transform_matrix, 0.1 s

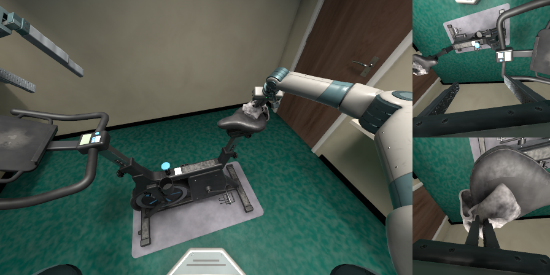R 844 -293 1002, 50 -2 -86, 5 100 1, 10. L 508 397 1325, 45 -12 -88, -18 96 -22, 128. Base. Head 0 47. Camera 136 2 1504, 68 0 -73, 0 -100 0
right matrix: -0.862 0.055 0.504 0.844 0.050 0.998 -0.023 -0.293 -0.505 0.006 -0.863 1.002; gripper: 0.010
left matrix: -0.875 -0.179 0.451 0.508 -0.258 0.958 -0.121 0.397 -0.410 -0.222 -0.884 1.325; gripper: 0.128
base: 0.000 0.000 0.000
head: 0.000 0.820

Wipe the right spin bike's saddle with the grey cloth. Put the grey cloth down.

right matrix: -0.875 0.093 0.476 0.794 0.081 0.996 -0.046 -0.317 -0.478 -0.002 -0.878 1.001; gripper: 0.006
left matrix: -0.874 -0.179 0.451 0.508 -0.258 0.959 -0.120 0.397 -0.411 -0.222 -0.884 1.325
